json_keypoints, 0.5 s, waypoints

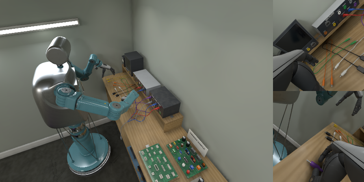R 451 -90 825, -21 -2 -98, -9 100 0, 11, tips 18 28 107, 17 66 108, 6 43 74. L 415 240 986, 0 0 -100, -100 0 0, 96, tips 15 12 123, 21 -106 124, 4 -106 125. Base. Camera 219 -1002 1743, 29 73 -62, 92 -40 -4
{"right": {"points": [476.3, -86.9, 942.5, 452.5, -105.4, 825.3, 449.8, -74.1, 825.2], "thumb": [17.7, 28.2, 106.9], "index": [17.4, 65.7, 107.6], "middle": [6.3, 43.3, 74.1]}, "left": {"points": [415.5, 240.3, 1105.7, 357.4, 240.3, 985.7, 473.4, 240.3, 985.7], "thumb": [15.1, 12.0, 123.1], "index": [21.2, -105.7, 124.2], "middle": [4.1, -106.2, 125.3]}, "base": [0.0, 0.0, 0.000]}

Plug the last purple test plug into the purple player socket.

{"right": {"points": [475.6, -86.2, 930.9, 451.7, -101.1, 813.6, 449.6, -76.9, 813.4], "thumb": [17.7, 33.2, 105.9], "index": [18.5, 59.7, 107.6], "middle": [6.3, 43.4, 74.3]}, "left": {"points": [415.4, 239.8, 1106.2, 357.4, 239.8, 986.2, 473.4, 239.8, 986.2]}, "base": [-0.1, 0.0, 0.000]}
